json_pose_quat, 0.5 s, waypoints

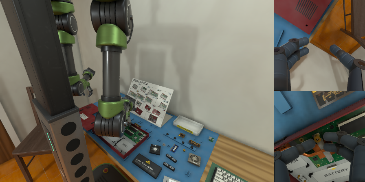R 281 -39 23, -1 -2 -100, -37 -93 2, 14, tips 0 -16 129, 12 16 131, -12 14 130. L 265 489 108, 0 0 -100, -50 87 0, 42, tips 0 30 146, 12 -29 146, -12 -29 147. Base. Camera -245 -623 652, 68 61 -41, 67 -74 0
{"right": {"position": [0.281, -0.039, 0.023], "rotation": [0.008, 0.982, -0.186, -0.001], "gripper": 0.014, "thumb": [0.000, -0.016, 0.129], "index": [0.012, 0.016, 0.131], "middle": [-0.012, 0.014, 0.130]}, "left": {"position": [0.265, 0.489, 0.108], "rotation": [0.000, -0.259, 0.966, 0.000], "gripper": 0.042, "thumb": [0.000, 0.030, 0.146], "index": [0.012, -0.029, 0.146], "middle": [-0.012, -0.029, 0.147]}, "base": [0.000, 0.000, 0.000]}

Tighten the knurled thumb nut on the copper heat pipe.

{"right": {"position": [0.282, -0.039, 0.024], "rotation": [0.000, 0.999, 0.044, -0.002], "gripper": 0.006, "index": [0.012, 0.010, 0.130], "middle": [-0.012, 0.006, 0.130]}, "left": {"position": [0.266, 0.489, 0.108], "thumb": [0.000, 0.031, 0.145], "index": [0.012, -0.030, 0.147], "middle": [-0.012, -0.030, 0.147]}}
